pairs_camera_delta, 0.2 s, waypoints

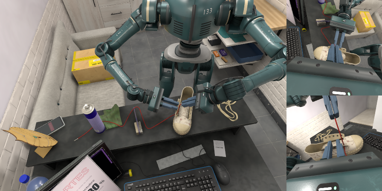R 152 47 833, 95 30 -4, -29 85 -44, 14. L 178 34 753, -61 26 75, 25 -84 49, 2. Base. Camera 785, -9 -61 -79

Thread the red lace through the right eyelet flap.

R: position x=+1 y=+1 z=+3 rotation rx=+0.2 ry=-0.3 rz=+0.1 | L: position x=-7 y=-33 z=-41 rotation rx=-3.2 ry=+1.7 rz=-2.2 grip=-2
